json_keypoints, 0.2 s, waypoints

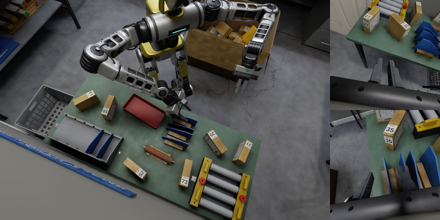R 479 -123 122, 51 46 -73, 67 -74 0, 54. L 490 156 169, 56 -47 -68, -64 -77 0, 14. Base. Camera 732 -399 987, -34 20 -92, 43 90 4
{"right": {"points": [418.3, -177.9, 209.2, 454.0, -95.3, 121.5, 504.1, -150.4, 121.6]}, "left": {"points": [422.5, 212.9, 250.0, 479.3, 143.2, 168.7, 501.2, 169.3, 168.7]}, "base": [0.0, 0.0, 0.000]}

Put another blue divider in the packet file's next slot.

{"right": {"points": [419.1, -177.7, 206.4, 462.9, -104.8, 118.2, 495.7, -140.9, 118.2]}, "left": {"points": [422.5, 213.0, 250.1, 479.3, 143.2, 168.8, 501.2, 169.4, 168.8]}}
